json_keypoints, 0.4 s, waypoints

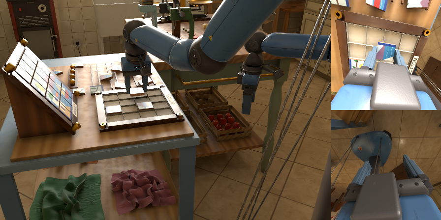R 192 -222 890, 0 0 -100, 0 -100 0, 94. L 572 -101 946, 14 -20 -97, -82 -57 0, 49. Base. Camera 91 829 1399, 33 -82 -46, -93 -36 -1
{"right": {"points": [192.1, -222.2, 1010.1, 192.0, -165.2, 890.1, 192.0, -279.2, 890.1]}, "left": {"points": [554.6, -76.7, 1062.0, 543.5, -120.7, 945.7, 600.4, -81.2, 945.9]}, "base": [0.0, 0.0, 0.000]}

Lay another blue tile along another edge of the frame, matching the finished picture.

{"right": {"points": [191.9, -221.8, 1011.1, 191.8, -164.8, 891.1, 191.8, -278.8, 891.2]}, "left": {"points": [559.2, -110.5, 1059.8, 549.9, -154.7, 943.8, 603.9, -116.4, 943.8]}, "base": [-0.2, -0.4, 0.000]}
